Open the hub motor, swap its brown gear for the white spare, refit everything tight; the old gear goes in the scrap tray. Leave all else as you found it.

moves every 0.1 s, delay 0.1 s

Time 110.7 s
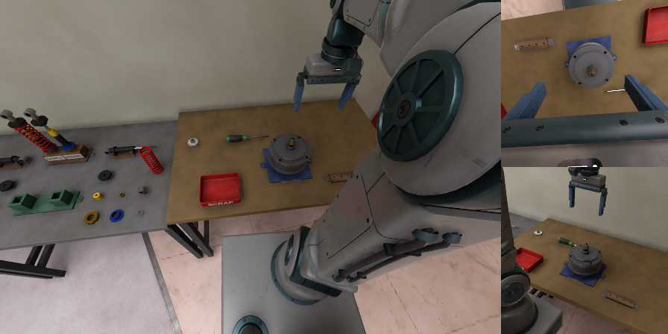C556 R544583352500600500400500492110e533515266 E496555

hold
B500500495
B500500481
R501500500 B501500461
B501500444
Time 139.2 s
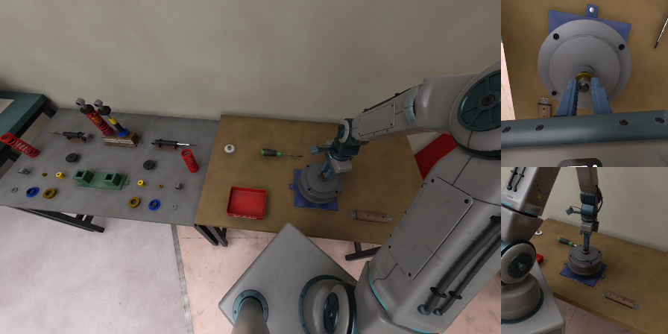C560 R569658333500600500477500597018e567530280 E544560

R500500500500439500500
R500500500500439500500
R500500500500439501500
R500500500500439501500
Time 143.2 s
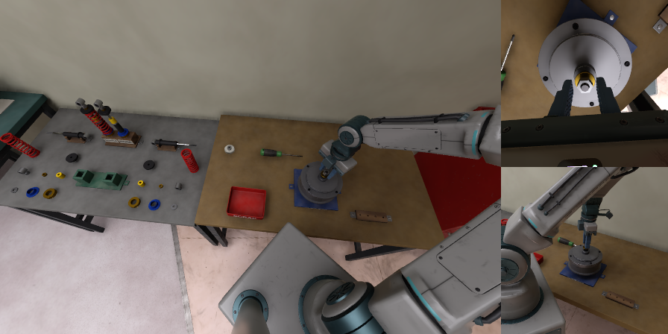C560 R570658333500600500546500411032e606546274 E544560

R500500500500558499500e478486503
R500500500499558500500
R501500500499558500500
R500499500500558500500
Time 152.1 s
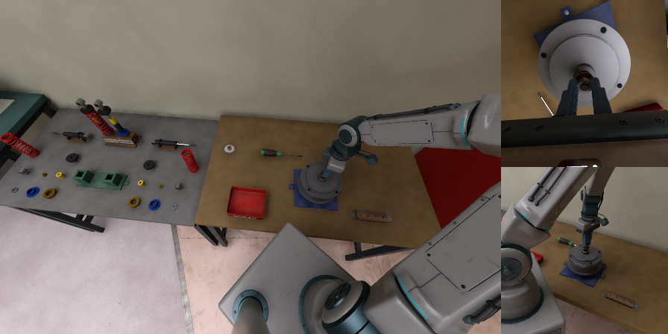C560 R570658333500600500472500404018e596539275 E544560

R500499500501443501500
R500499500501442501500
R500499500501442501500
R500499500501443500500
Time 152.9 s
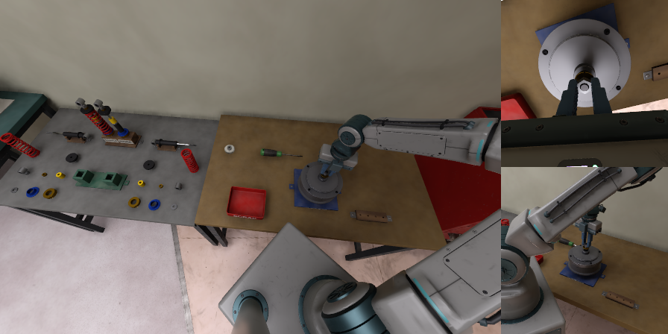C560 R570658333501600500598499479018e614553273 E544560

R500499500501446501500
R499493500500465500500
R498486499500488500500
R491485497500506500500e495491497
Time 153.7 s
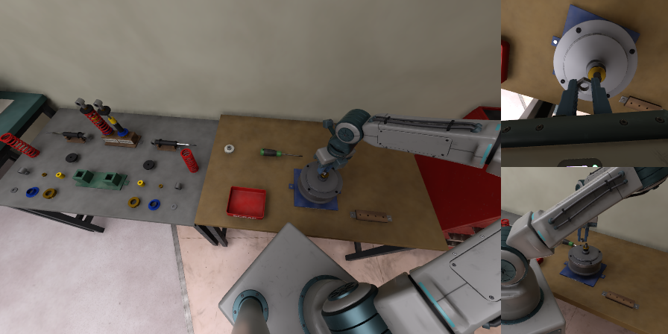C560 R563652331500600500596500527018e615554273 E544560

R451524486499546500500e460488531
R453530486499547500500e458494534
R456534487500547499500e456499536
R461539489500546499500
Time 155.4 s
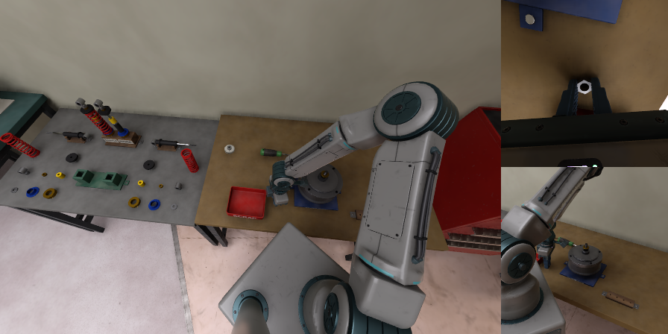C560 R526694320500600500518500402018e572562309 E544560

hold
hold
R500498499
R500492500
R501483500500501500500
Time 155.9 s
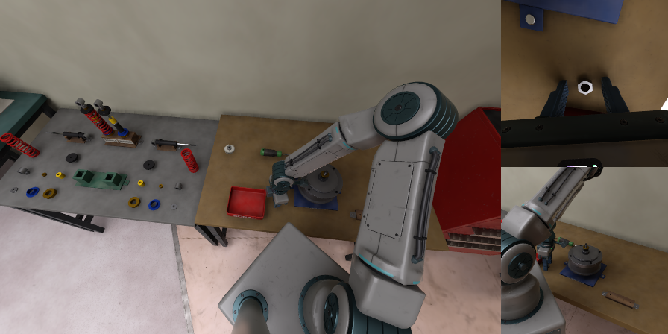C560 R526695320500600500518500402046e572562309 E544560

R504470501500504500500
R508460502500507500500
R514454505500508500500
R521453507500509500500
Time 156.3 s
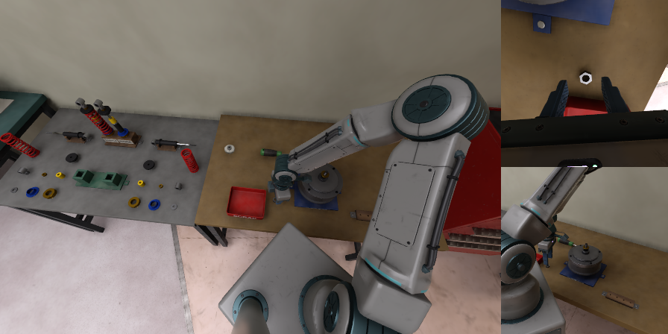C560 R527683321500600500513500401046e575553302 E544560

R528455509500509500500
R532458509500509500500e529479462
R536461511499509501500e528483463
R540464512499510501500e524485465
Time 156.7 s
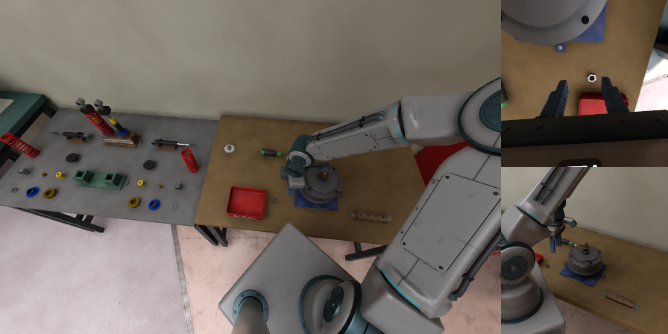C560 R538665324501600501500501400046e585542287 E544560

R542467513500510500500e520487468
R543471512500509500500
R541478512500508500500
R538484511500507500500
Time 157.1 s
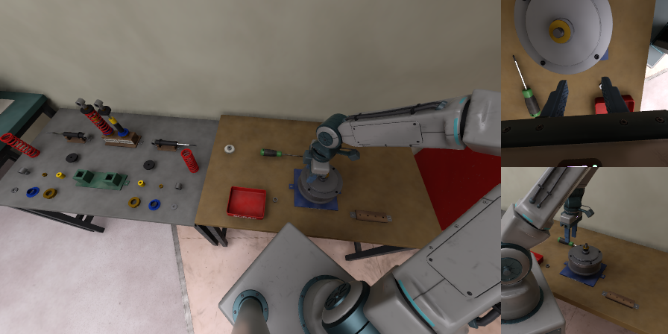C560 R554651329500600500486500401046e594537274 E544560

R531491509500506499500
R525498507500505499500
R515505504
R506508502500501500500
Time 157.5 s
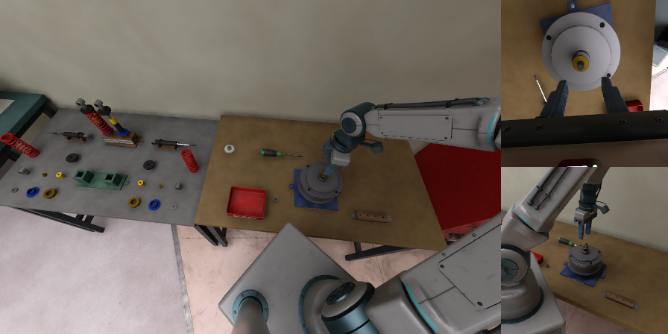C560 R568647333500600500478500403046e598536269 E544560

hold
R499502500
hold
hold
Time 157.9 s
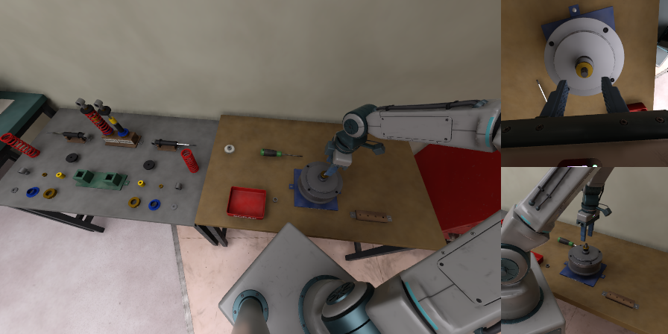C560 R569649333500600500477500403046e599538270 E544560

hold
R501500501
R503500502 B497500500
R504500503 B495500500
R504499504 B493500500
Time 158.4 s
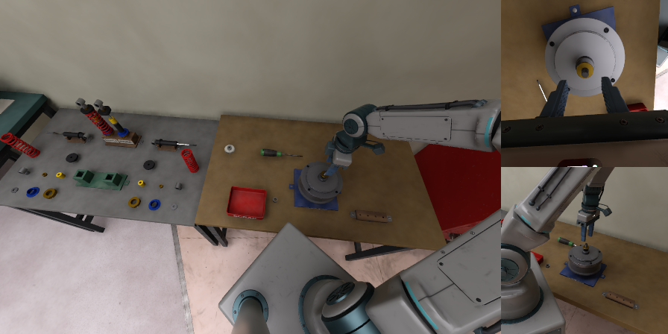C560 R569649334500600500477500403046e599538270 E544560

R505499505 B492500500
R507501507 B490500500
R508500508 B489500500
R509500509 B487500500
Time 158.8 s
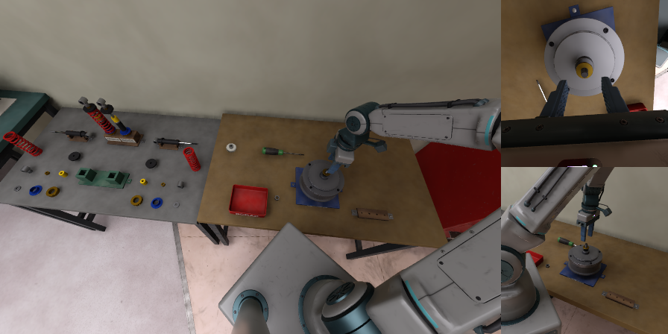C560 R572649336500600500477500403046e600539270 E544560

R509500510 B486500500
R510500510 B485500500
R510500511 B484500500
R511500511 B484500500
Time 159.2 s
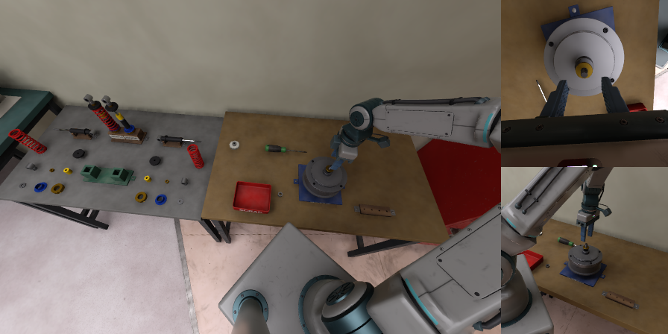C560 R576649340500600500477500403046e602541272 E544560

R511500511 B483500500
R512500512e507509504 B483500500
R512500512e507510504 B483500500
R512500512 B483500500
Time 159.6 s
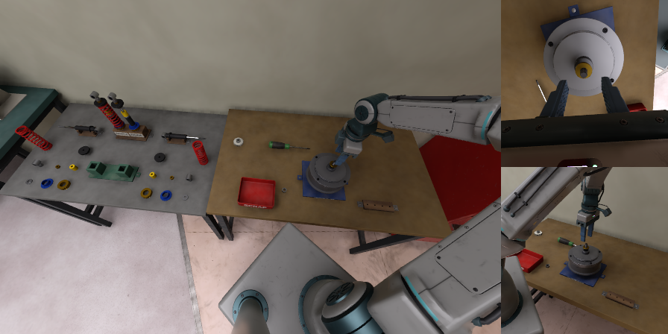C560 R580649345500600500477500403046e604544274 E544560

R511500512 B484500500
R510500511 B484500500
R510500510 B485500500
R510501509 B486500500
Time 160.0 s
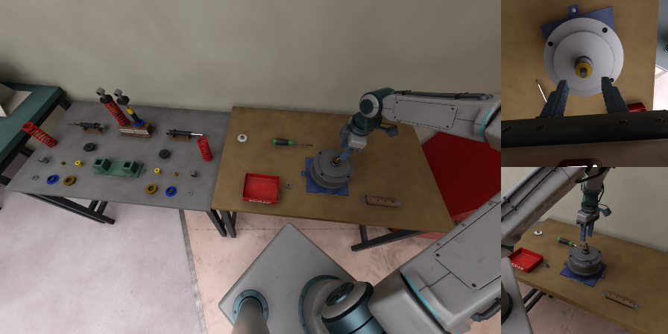C560 R585648350500600500477500403046e606548276 E544560

R508500508 B488500500
R508500508 B489500500
R507500507 B491500500
R505500505 B492500500
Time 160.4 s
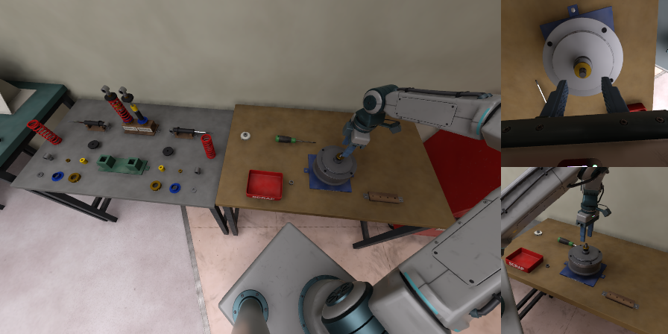C560 R588648353500600500477500403046e607550278 E544560

R504500504 B494500500
R503500503 B496500500
hold
R503500502
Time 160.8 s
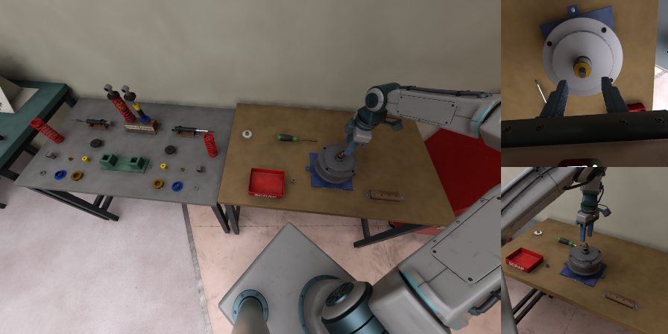C560 R590648355500600500477500403046e608551279 E544560

R504500501500501500500 B500500501
B500500503
R501500498 B501500506
R501500497 B502500509
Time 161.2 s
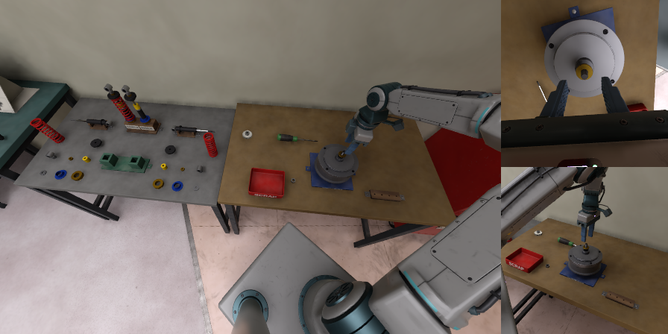C560 R591648356500600500476500403046e608551279 E544560

R502500497500501500500 B502500511
R504500496 B502500512
R507500495500502500500 B502500513
R509500494500502500500 B503500514
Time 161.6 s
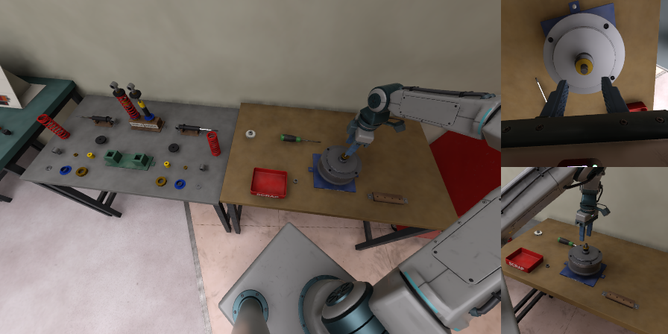C560 R592648354500600500475500403046e608551278 E544560

R510500493500503500500 B503500516
R511499491500503500500 B504500517
R512499490500503500500 B504500519
R512500490500503500500 B504500520
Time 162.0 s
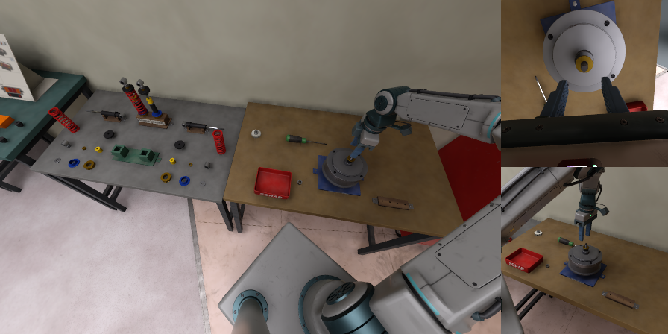C560 R596648351500600500471500404046e610550275 E544560

R514501490500504500500 B504500522
R514500488500504500500e507498488 B505500522
R515499487500504500500 B505500523
R517500486500504500500 B505500523
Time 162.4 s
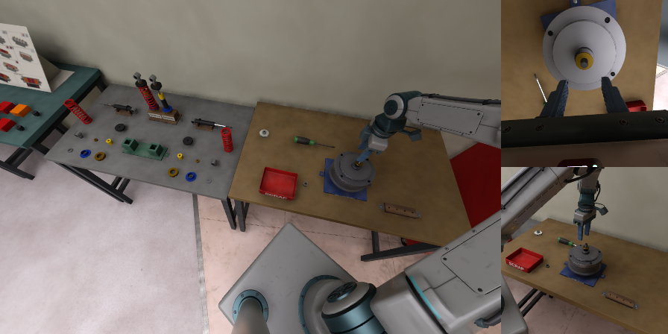C560 R602649347500600500466500406046e612548270 E544560

R517500486500505500500 B505500525
R516500485500505500500 B505500525
R517500485500505500500 B505500526
R518500484500505500500 B505500525
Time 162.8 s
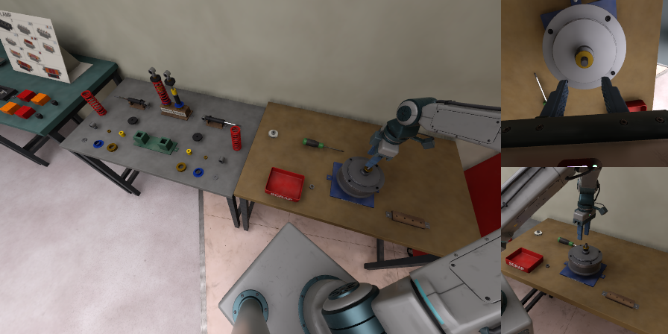C560 R608649341500600500460500408046e613547265 E544560

R518499483500505500500 B506500526
R518499482500505500500 B506500525
R517500482500505500500 B505500526
R516500483500505500500 B505500525
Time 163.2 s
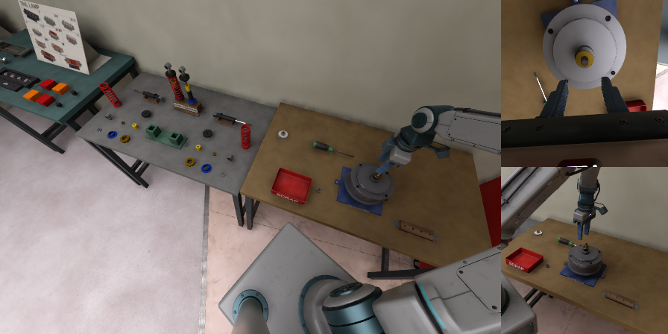C560 R616649334500600500454500411046e614545259 E544560

R516500482500505500500 B505500525
R516500482500505500500e504498485 B505500523
R516500482500505500500 B505500523
R515500482500505500500 B505500522
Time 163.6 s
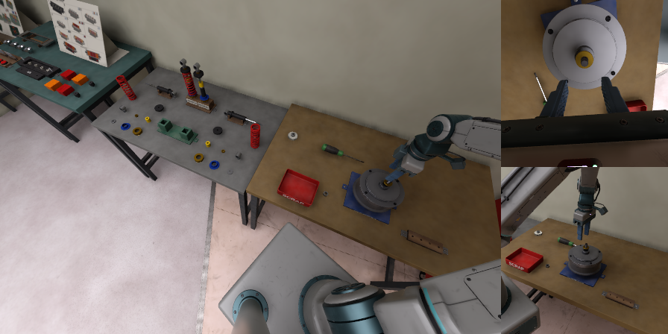C560 R623649327500600500447500415046e615543253 E544560

R514500483499504500500 B504500521
R513500484499504500500 B504500520
R512499484500504500500 B504500519
R512500484500504500500 B504500517
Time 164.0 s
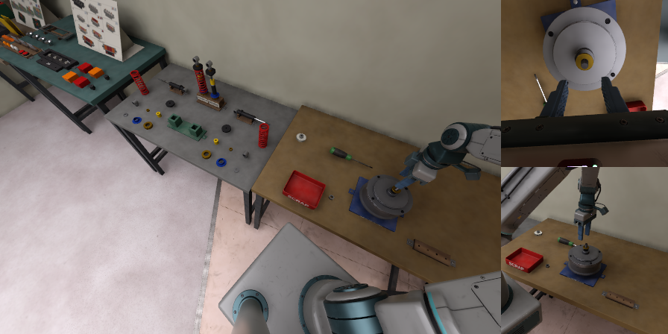C560 R629649320500600500442500418046e616542248 E544560

R511500485500504500500 B503500515
R510500486500504500500 B503500514
R509500488500503500500 B502500513
R508500490500503500500 B502500511
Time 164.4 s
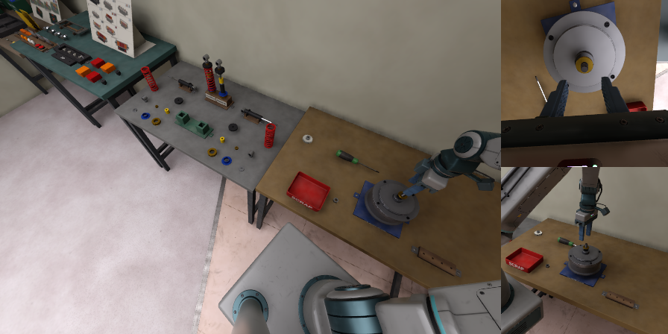C560 R633649314500600500437500422046e616541243 E544560

R506500491 B502500509
R506500491500502500500 B502500507
R506500492500502500500 B501500505
R505500494500502500500 B500500503
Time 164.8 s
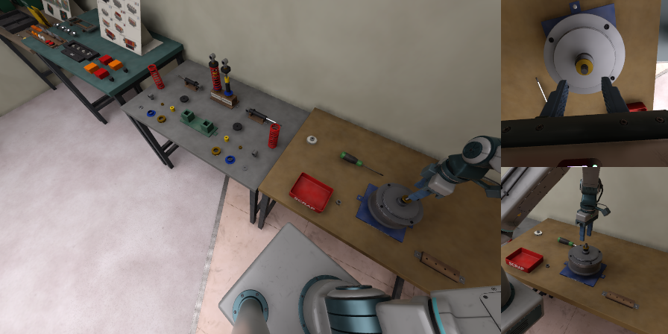C560 R636649310500600500435500424046e616540240 E544560

R503499495
R503500497500501500500
R502500498
R502500498
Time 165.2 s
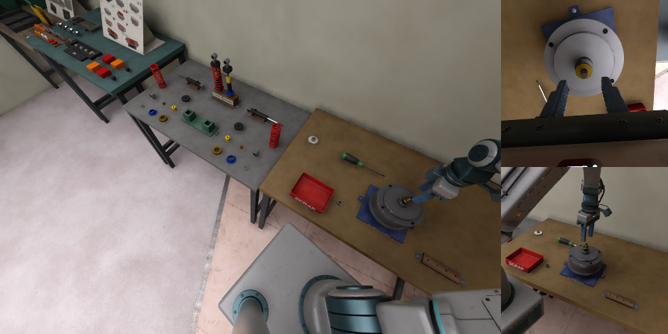C560 R638649308500600500433500425046e616540239 E544560

hold
hold
hold
E494500
E473498
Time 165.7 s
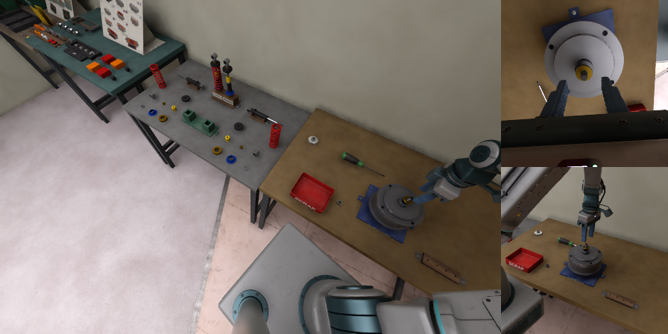C560 R638649307500600500433500426046e616540239 E544560

E441495
E406492
E378490
E361489
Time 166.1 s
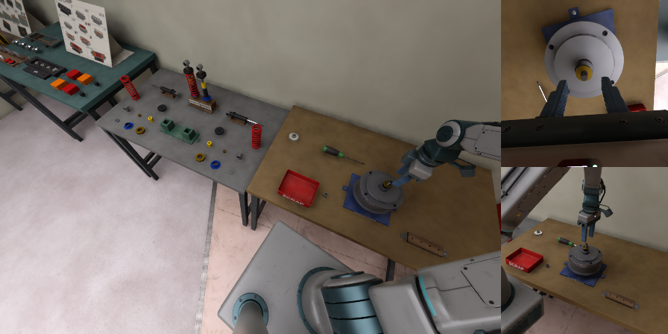C560 R621649331500600500448500415046e612540260 E533559

E359489
E373489
E400492
E437495
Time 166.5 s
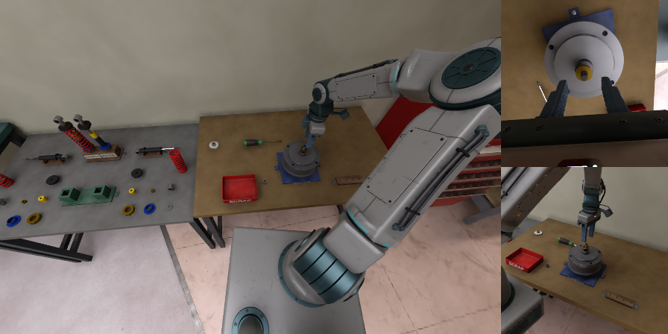C557 R547650380500600500503500400046e578541315 E500556

hold
hold
hold
hold
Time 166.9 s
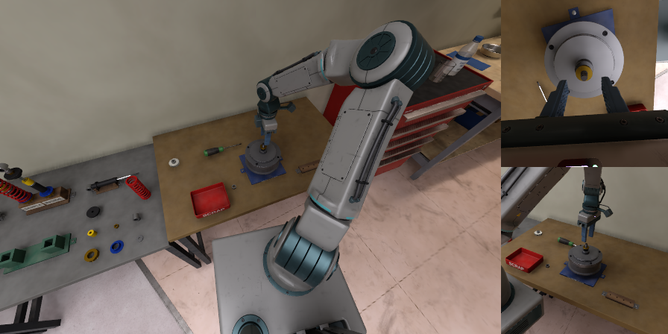C556 R514650386500600500524500403046e558542329 E488555

hold
hold
R499509500
R498518500
R498524500
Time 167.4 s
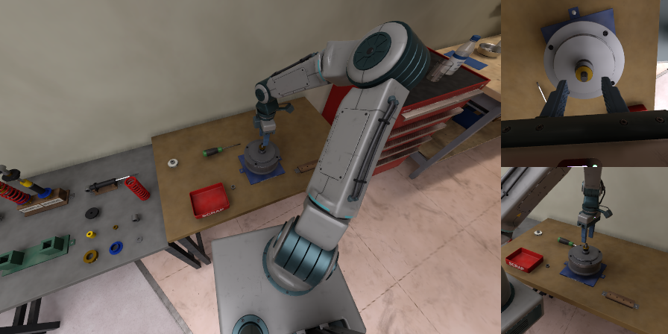C556 R513653387500600500524500403046e557542330 E488555

R499524500
R501520500
R500513500
R500506500
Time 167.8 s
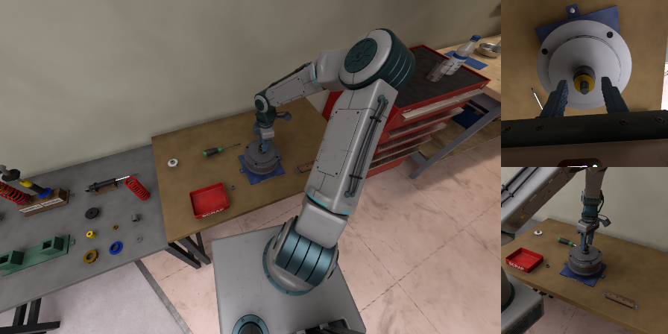C556 R513662387500600500524500403046e556547335 E488555

hold
hold
hold
R500500500500500500460
R500500500500500500460
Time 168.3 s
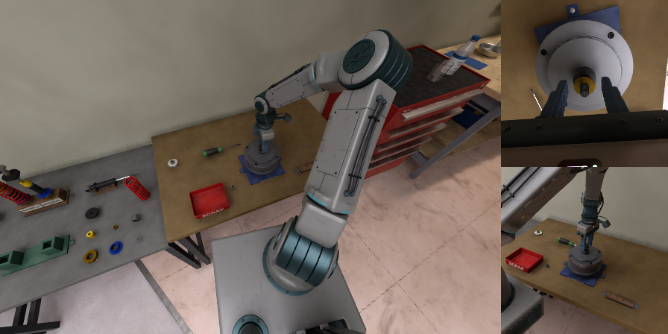C556 R513662387500600500524500403046e556547336 E488555

R500500500500500500460
R500500500500500500490
R500496500500500500490
R500489500500500500490
